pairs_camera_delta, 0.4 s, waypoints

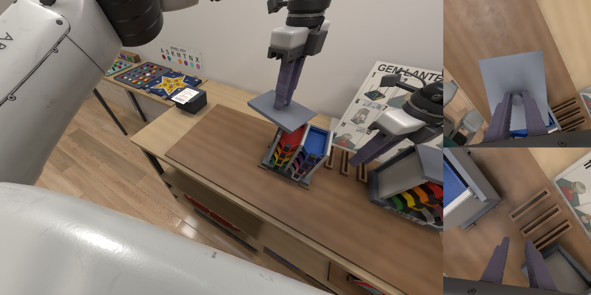R 398 36 423, 0 63 78, 97 -19 15, 30. L 166 -123 404, 6 69 73, 79 -48 38, 20. Base. Camera 1262, 0 -63 -78

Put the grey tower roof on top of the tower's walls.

R: position x=+0 y=+0 z=+0 rotation rx=+0.1 ry=+0.0 rz=+0.0 | L: position x=+64 y=+54 z=-20 rotation rx=-0.3 ry=-12.0 rz=-15.3 grip=-20 | base forward=+0 left=+0 turn_left=+0.0
